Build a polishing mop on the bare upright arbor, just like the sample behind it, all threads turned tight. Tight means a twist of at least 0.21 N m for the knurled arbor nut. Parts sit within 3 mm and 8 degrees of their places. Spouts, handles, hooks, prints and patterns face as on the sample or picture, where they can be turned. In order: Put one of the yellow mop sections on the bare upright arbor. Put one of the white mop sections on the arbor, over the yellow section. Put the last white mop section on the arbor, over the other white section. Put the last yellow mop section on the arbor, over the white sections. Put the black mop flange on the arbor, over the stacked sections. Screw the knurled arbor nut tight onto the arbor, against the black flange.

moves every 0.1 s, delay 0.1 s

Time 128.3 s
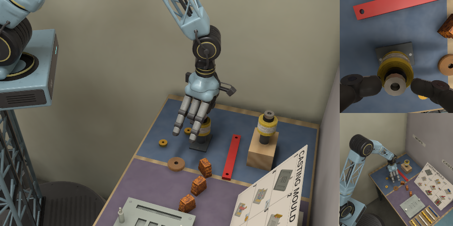C540 R527717507500600499455499411037t500469658i530619661m500529660r470617664e460554514

R500500499501444500500i500504497r500506495
R500499500501444500500
R501500502501444500500r500502498
R501500501501444500500e498505469
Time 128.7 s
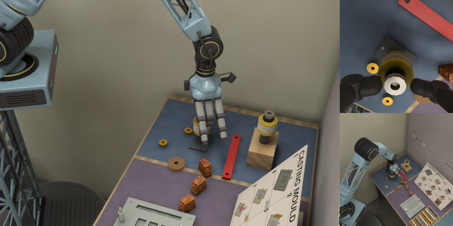C540 R527716507500600499531499405036t500469658i530625657m500529660r470625657e459555503

R500500500501444500500
R500499500501444500500r500503497
R500500501501444500500
R500500501501444500500e498509469
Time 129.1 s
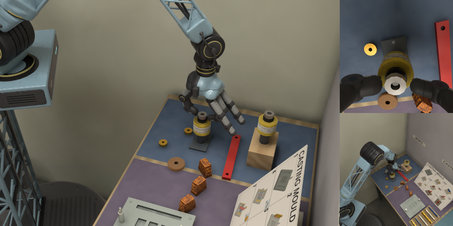C540 R527716507500600500590500456036t500469658i530625657m500529660r470621660e458557491

R500500500501445500500
R500499500501446500500
R500500501501446500500
R500500501501446500500e498513471
